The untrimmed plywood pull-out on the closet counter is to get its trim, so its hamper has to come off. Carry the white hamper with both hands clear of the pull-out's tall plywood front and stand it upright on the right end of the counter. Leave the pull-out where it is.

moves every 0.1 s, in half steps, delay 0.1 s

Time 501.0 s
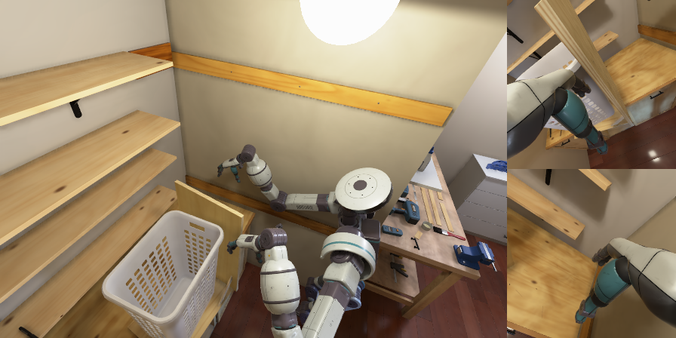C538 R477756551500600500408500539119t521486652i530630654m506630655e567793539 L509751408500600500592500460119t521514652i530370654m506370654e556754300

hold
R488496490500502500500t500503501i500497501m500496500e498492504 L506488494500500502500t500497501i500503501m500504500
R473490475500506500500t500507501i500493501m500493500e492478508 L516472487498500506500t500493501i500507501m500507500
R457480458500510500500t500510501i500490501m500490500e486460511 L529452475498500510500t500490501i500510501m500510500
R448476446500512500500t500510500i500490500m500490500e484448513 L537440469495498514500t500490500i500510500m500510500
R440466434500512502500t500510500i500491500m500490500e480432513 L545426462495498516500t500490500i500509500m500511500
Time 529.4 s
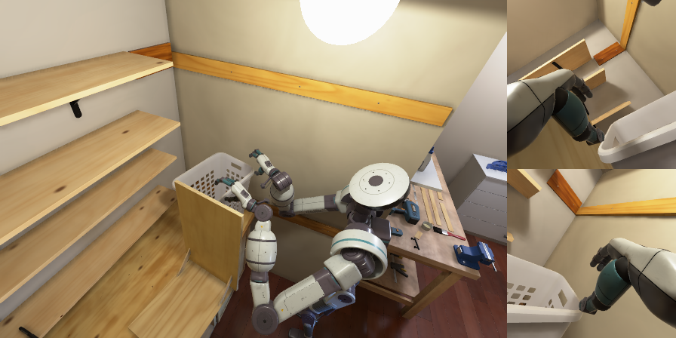C538 R516712534460563567471422556085t521505653i530611655m506611654e580797528 L477711475424547545540588475086t521495653i530389654m506389655e532784354

hold
hold
hold
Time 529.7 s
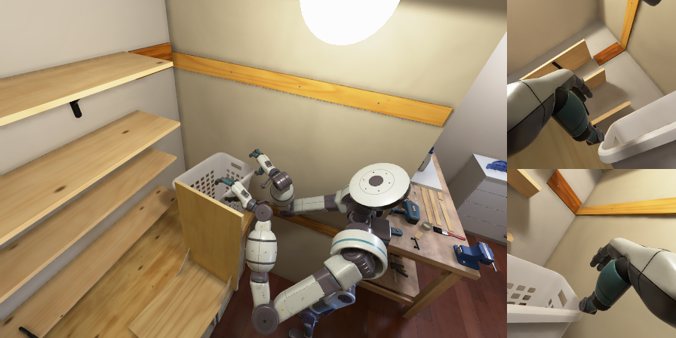C538 R516712534460563567471422556085t521505653i530611655m506611654e580797528 L477711475424547545540588475086t521495653i530389654m506389655e532784354

done
